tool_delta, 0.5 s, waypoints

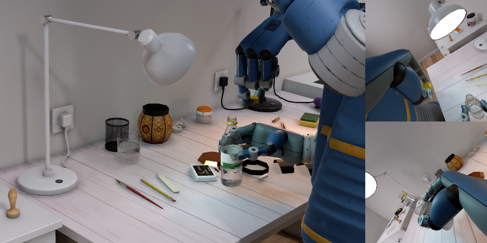R 190 637 1654, -80 12 -59, -60 -5 80, 54, tips 27 34 198, 37 114 199, 7 114 200, -22 112 193. L 210 432 1512, 1 100 0, 67 0 75, 10, tips 27 -50 197, 29 -100 199, 11 -72 101, -18 -69 90. Camera 1528, 2 32 95, 100 -6 0

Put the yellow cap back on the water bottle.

R480412500511514505485t501533492i500482496m501490497r500497499 L512583506499501500490t504471490i504528490m500500500r500500500
